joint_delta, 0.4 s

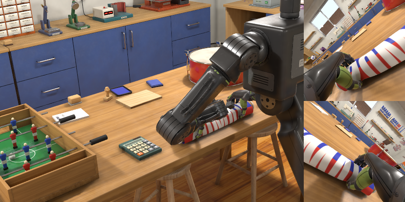R joints 20 43 -76 124 -27 -75 86, 370 -125 36, 32 1 -95, 95 0 32, 58, tips 15 11 125, 21 83 125, 4 84 126, -12 84 121, -27 80 110. L joints 20 45 -78 124 -28 -77 88, 367 143 34, 33 2 -94, -94 -1 -33, 59, tips 15 -10 124, 21 -84 125, 4 -83 125, -13 -83 121, -28 -86 109. Torso joints 456. Base. Camera -843 1207 851, 75 -54 -39, -60 -79 -6

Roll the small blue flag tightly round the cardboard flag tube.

R491502493499481502503484t500500500i501496500m500492500r500492500l500498500 L487496496496483496511482t501489500i500507500m500504500r500507500l500507500 B500500500
